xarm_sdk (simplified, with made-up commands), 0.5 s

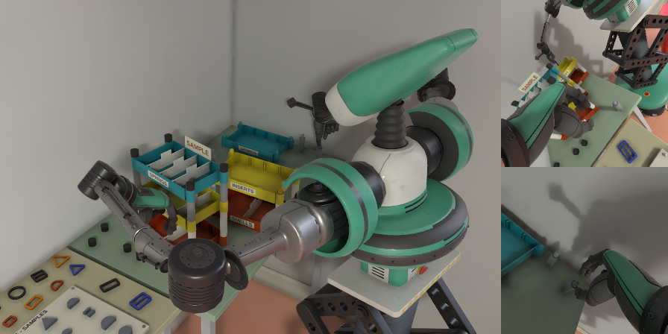R 523 -397 97, 3 -8 -100, 38 -92 9, 29, tips 15 25 124, 23 69 126, 7 69 125, -10 40 66, -21 39 60. L 381 381 196, 0 -10 -99, 12 99 -10, 24, tips 15 -27 124, 24 -66 126, 6 -67 125, -10 -41 66, -22 -39 59. Base. Camera -424 909 978, 59 -60 -53, -70 -72 3
right.set_servo_cartesian([523.2, -397.0, 96.7, 175.1, 0.0, 22.5])
right.set_gripper_position(259)
right.move_thumb(14.9, 24.5, 124.5)
right.move_index(23.3, 68.7, 125.5)
right.move_middle(6.6, 68.7, 124.9)
right.move_ring(-9.8, 40.1, 66.0)
right.move_little(-21.5, 39.1, 59.5)
left.set_servo_cartesian([380.8, 380.9, 195.5, -174.2, 0.9, 172.9])
left.set_gripper_position(215)
left.move_thumb(15.5, -27.2, 124.2)
left.move_index(24.2, -66.4, 125.8)
left.move_middle(5.8, -66.7, 125.0)
left.move_ring(-9.8, -40.7, 65.9)
left.move_little(-21.5, -39.3, 59.3)
base.move(0.0, 0.0, 0.0)

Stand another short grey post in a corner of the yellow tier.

right.set_servo_cartesian([523.6, -397.7, 74.9, 175.1, 0.0, 23.0])
right.set_gripper_position(128)
right.move_thumb(15.0, 32.3, 124.5)
right.move_index(23.4, 59.2, 125.6)
right.move_middle(6.6, 62.2, 124.9)
right.move_ring(-9.9, 40.1, 65.8)
right.move_little(-21.5, 39.3, 59.5)
left.set_servo_cartesian([380.9, 380.8, 195.5, -174.2, 0.9, 172.9])
left.set_gripper_position(214)
left.move_thumb(15.5, -27.2, 124.3)
left.move_index(24.1, -66.4, 125.8)
left.move_middle(5.8, -66.7, 124.9)
left.move_ring(-9.8, -40.7, 66.1)
left.move_little(-21.1, -39.1, 58.6)
